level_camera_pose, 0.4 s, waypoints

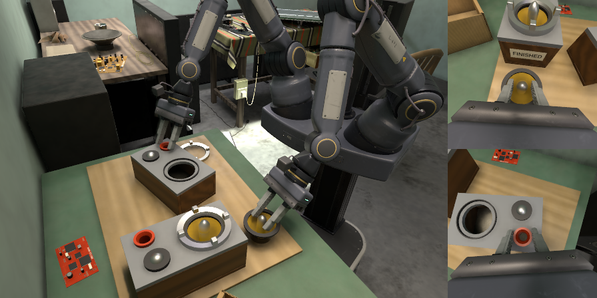R -169 516 742, -31 85 -43, -81 0 59, 39. L 100 563 490, -58 74 -34, -50 0 87, 37. Camera 632, 1 59 81, 100 -1 0
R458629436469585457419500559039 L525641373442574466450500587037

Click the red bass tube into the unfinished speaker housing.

R458633436470585457419500558030 L525641373441574466450500587037
